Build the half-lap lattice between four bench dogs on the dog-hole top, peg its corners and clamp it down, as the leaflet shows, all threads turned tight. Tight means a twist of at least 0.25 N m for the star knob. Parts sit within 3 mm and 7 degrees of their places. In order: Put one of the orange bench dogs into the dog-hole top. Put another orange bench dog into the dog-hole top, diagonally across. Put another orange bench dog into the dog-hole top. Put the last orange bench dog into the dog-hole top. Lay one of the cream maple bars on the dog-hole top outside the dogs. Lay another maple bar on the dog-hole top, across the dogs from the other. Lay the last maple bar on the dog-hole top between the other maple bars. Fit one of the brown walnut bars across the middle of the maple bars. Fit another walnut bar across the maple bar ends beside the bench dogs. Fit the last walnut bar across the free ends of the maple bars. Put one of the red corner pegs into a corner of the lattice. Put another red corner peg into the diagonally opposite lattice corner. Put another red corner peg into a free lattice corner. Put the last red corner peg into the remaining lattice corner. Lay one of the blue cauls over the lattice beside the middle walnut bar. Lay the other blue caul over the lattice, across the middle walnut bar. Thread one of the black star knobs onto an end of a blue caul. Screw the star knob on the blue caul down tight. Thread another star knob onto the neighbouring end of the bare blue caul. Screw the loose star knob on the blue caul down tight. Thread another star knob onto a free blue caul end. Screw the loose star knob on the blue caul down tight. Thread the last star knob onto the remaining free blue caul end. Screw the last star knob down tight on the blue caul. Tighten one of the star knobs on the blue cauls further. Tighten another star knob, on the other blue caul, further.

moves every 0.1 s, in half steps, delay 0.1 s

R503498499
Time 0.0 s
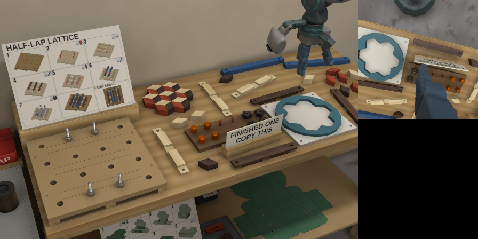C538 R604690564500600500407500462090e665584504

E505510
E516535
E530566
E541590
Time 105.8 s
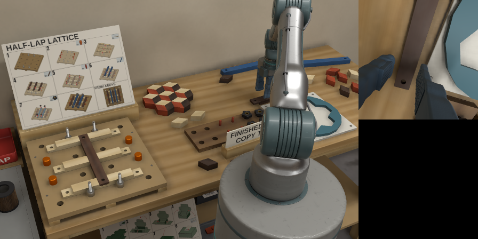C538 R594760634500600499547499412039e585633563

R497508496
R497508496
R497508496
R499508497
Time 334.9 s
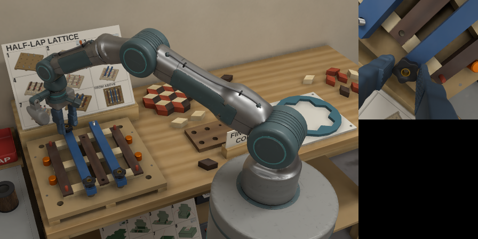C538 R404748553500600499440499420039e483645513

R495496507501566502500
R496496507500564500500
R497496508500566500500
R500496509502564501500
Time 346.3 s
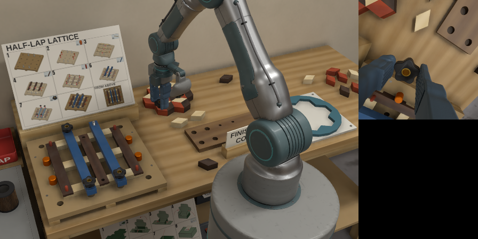C538 R488735576501600500570499429038e529601523

R382500486501420502500
R382498485499420503500
R383500486499420503500
R383502488501422502500
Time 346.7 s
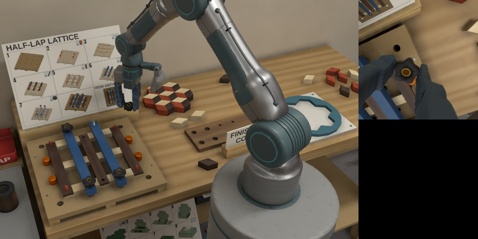C538 R462735573501600500598499482038e516609522

R386508488500424502500
R398518488500430502500
R416526491500442502500
R449528494499464502500
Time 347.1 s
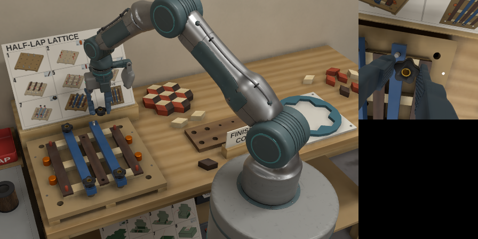C538 R438738570501600500594499535038e502620521

R477524497501484503500
R496512498501494503500
R503502499
hold
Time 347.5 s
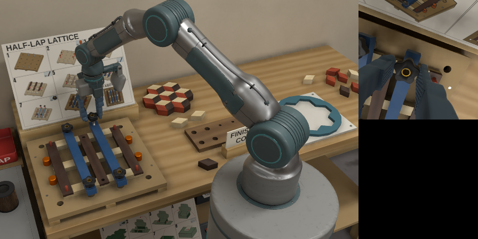C538 R433743570500600500588500547038e497627522

hold
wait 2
R505496498
R507496499
hold
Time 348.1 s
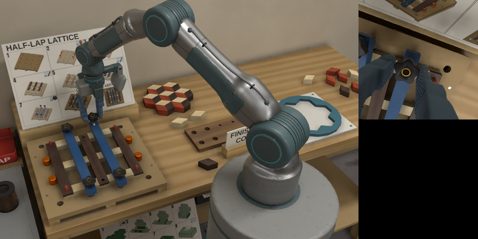C538 R433743570500600500588500547038e497627522

R504496500
hold
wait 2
R502500501
R502504501
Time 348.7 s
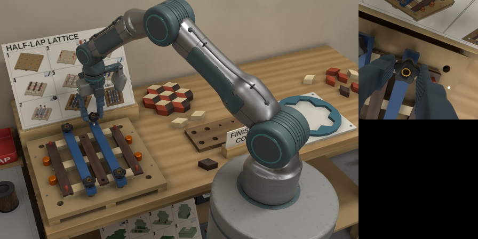C538 R433743570500600500588500547038e498627522

R503506499
R503508499
R503508499
R503508499
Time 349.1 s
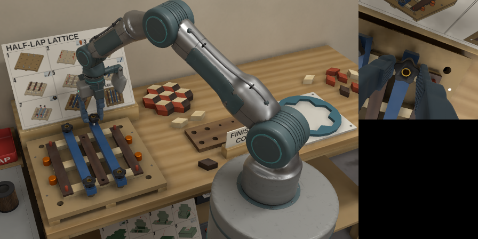C538 R433745570500600500588500547038e497628522

R503508499
R503506499
hold
hold
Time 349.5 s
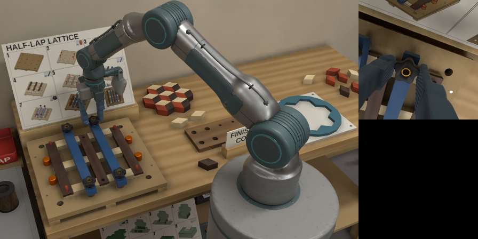C538 R433747570500600500588500547038e497629523

R505500491499550502504
R507500483499598502500
R503500480499616502500
R499500478500616502500
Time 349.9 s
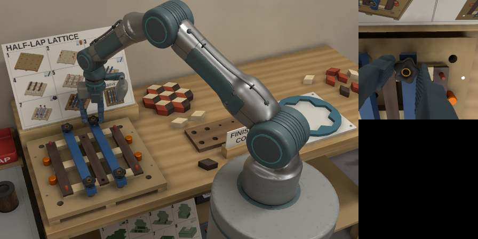C538 R434747568500600500600500503038e497628522

R494500480500616502500
R492500481499618502500
R488500484498618501500
R485500486499616501500
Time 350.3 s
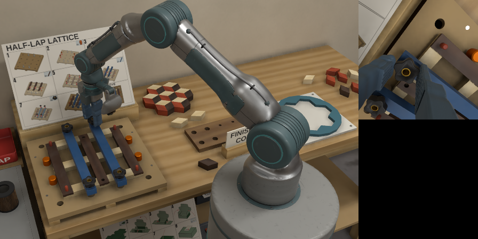C538 R432747564500600500566500425038e496627520

R484500491499616502500
R483500495499616502500
R482500501500618502500
R482500505500618502500
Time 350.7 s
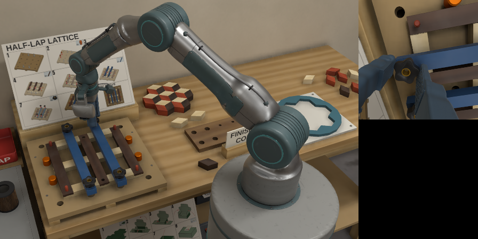C538 R429747563501600500497500400038e494629519

R484500508501616502500
R486500512501616502500
R489500515501618502500
R493500515502610501500
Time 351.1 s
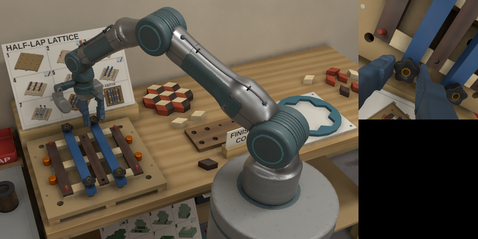C538 R425747565501600499421500438038e492633520

R497500510502568501500
R499500504502524500500
hold
hold
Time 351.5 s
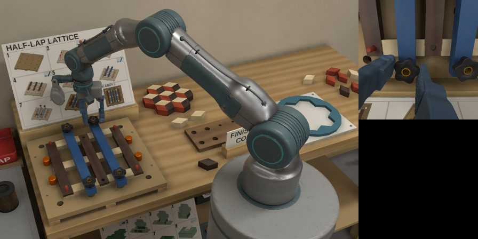C538 R424747567500600499401500486038e492635521

R500498498502500500510
R500496498502492500509
R501496490500450502500
R503496482500406502500
R513496479500386500500
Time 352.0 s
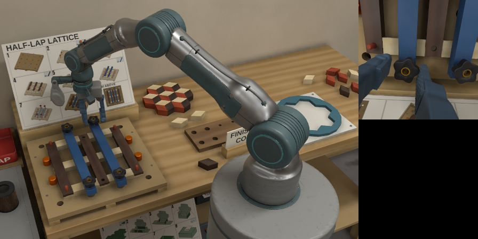C538 R424747566500600499404500472047e492634521

R518496480502384501500
R522496487500384500500
R523496490500384500500
R524498496500384500500
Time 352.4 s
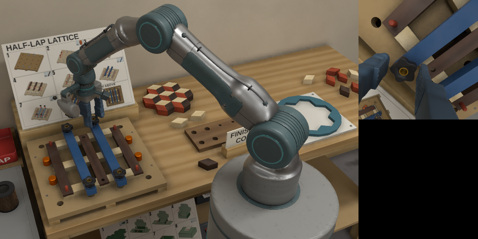C538 R427747563500600500459500409047e493630519

R525496501500384500500
R524496506500384500500
R523498507500382500500
R518496513500382500500
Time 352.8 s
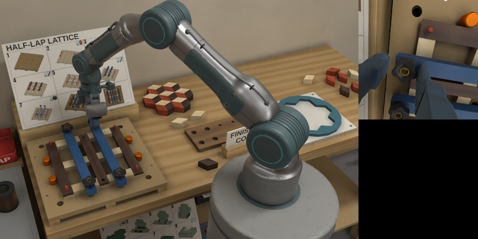C538 R431747563499600500543500410047e496627519

R515496517503384500500
R512498518503384500500
R507498519500384500500
R501496520500384500500
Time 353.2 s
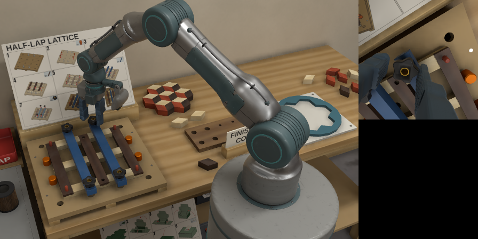C538 R434747566499600500597501475047e497626521

R497496518500392500484
R498498510502432500500
R499498502502482501500
R503496490500544500500
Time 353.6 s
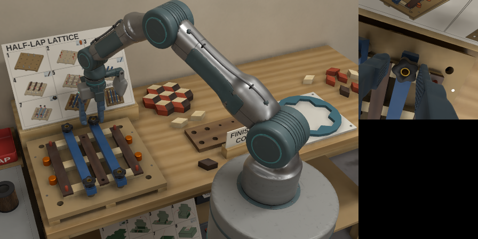C538 R433747570500600499589501545040e497629523

R506496483500592500500
R504496478500614500500
R499496478500618500500
R494496480498618500500
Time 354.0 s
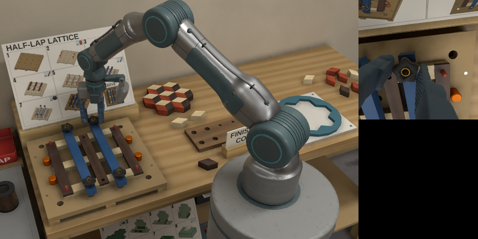C538 R434747567500600500600500492040e497627521

R490496482498616501500
R487496485498616501500
R484496488499616501500
R483496493499616502500
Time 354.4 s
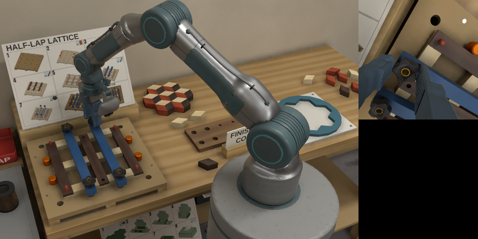C538 R432747564501600500558500419040e496627519

R482496497499616502500
R482496501500618502500
R482496505500618502500
R484496510501616502500
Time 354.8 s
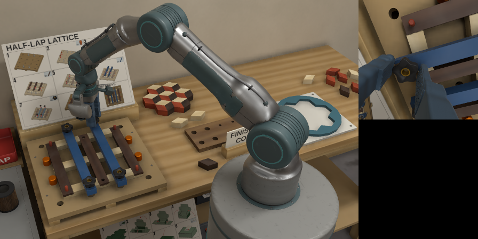C538 R428747563501600500486500401040e494630519

R487496514501616502500
R492496515503616503500
R495496516503608502500
R499496511502568501500
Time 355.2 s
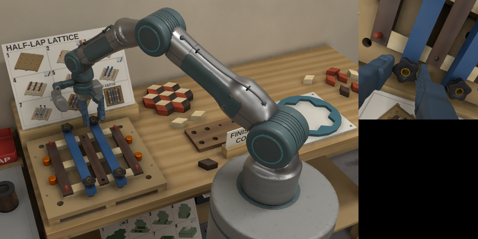C538 R424747565500600499410500457040e492633520

hold
hold
R502496500500500500500
hold
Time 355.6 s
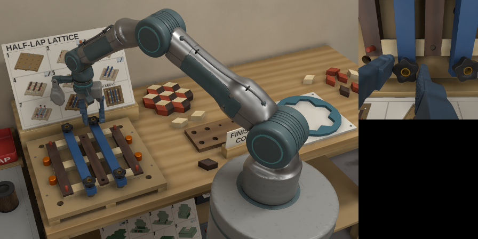C538 R424747567500600499401500486040e492634521

hold
R502496498502500500510
R501496496502492500507
R503496490500450500500
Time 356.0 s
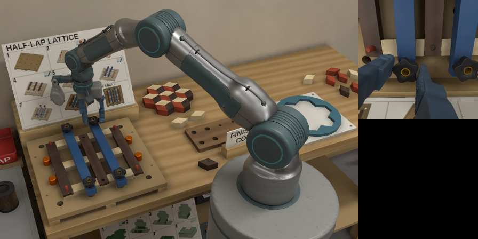C538 R424747567500600499401500486040e492634521

R507496481500408500500
R513496479500388500500
R517498482500384500500
R520498488500382500500
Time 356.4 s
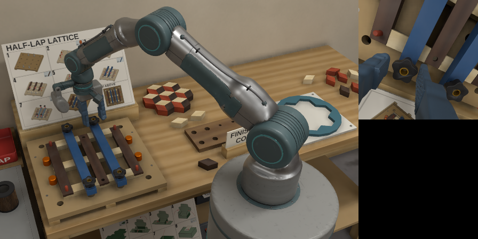C538 R425747564500600500424500435047e492632519

R524496492500382500500
R526496495500384500500
R524496499500384500500
R522498504500384500500
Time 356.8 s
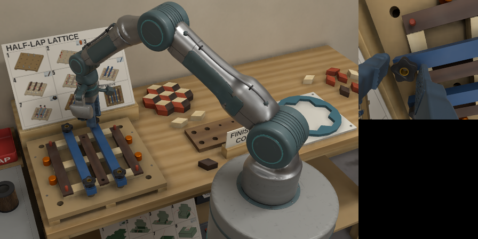C538 R428747562500600500490500400047e495628519

R523498509500384500500
R520496514500384500500
R518496516501382498500
R513498518502382499500
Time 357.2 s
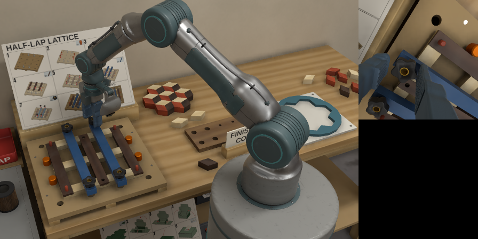C538 R433747564499600499577500436047e497626520

R506498520500384500500
R501496520500384500500
R497496518500392500484
R498498510502432500500
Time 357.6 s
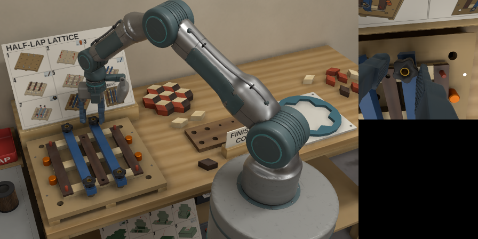C538 R434747569500600499598500518047e497628522

R500498500502484501500
R505496489500544500500
R506496483499592502500
R504496478499614502500
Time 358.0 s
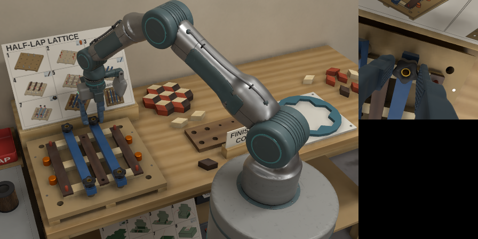C538 R433747569500600500594500534039e497629522

R501496478500618500500
R496496480500616500500
R492496481500616500500
R488496484498616501500
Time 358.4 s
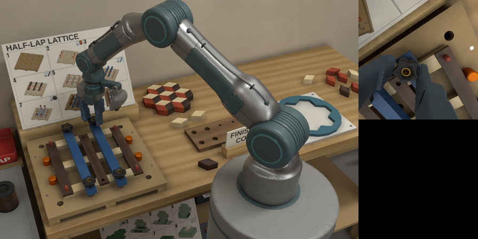C538 R433747565500600500587500451038e496627520

R486496488500616503500
R484496491500616503500
R483496495499618502500
R484496499500618502500
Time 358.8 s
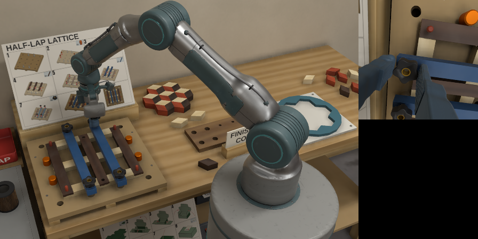C538 R430747563501600500518500402038e495628519

R484496505500616502500
R486496508501616502500
R488496511501616502500
R491496515501618502500
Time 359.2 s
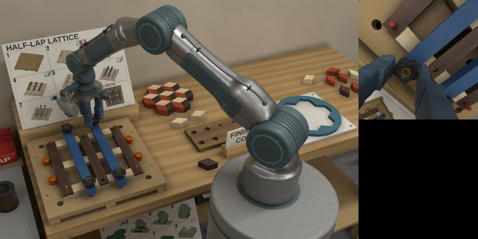C538 R426747564501600499445500416038e493632520

R494496513502610501500
R498496508502568501500
R501496502502524500500
hold
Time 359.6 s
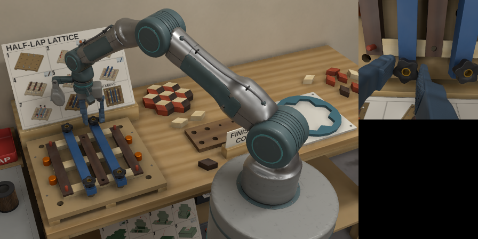C538 R424747567500600499401500484038e492634521

hold
R500496498500500500510
R501496496500492500509
R502496488502452500500
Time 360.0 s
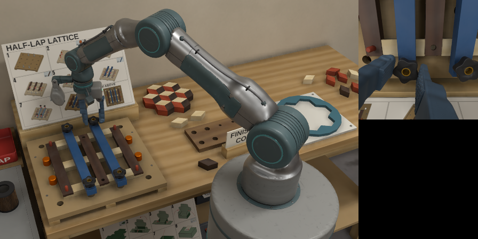C538 R424747567500600499401500486038e492635521

R505496481500408500500
R512496481500386500500
R517498484500384500500
R522498487500384500500
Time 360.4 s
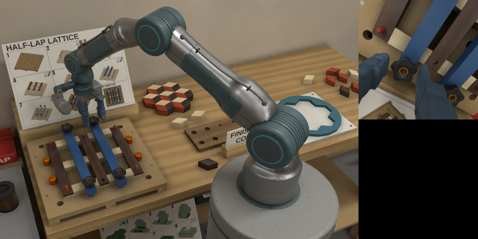C538 R425747564500600500432500427047e492632519

R523496490500384500500
R524496495500384500500
R525496501500384500500
R524496506500382500500
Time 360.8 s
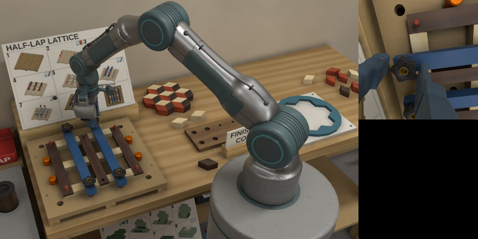C538 R429747562499600500511500401047e494628518

R523498509500382500500
R519498511500384500500
R516498515501384498500
R512496518502384499500
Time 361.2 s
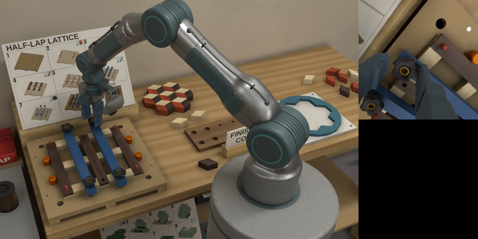C538 R433747564499600500577500436047e497626520

R508496520500384500500
R501496520500384500500
R497498518500390500484
R498498510502430500500
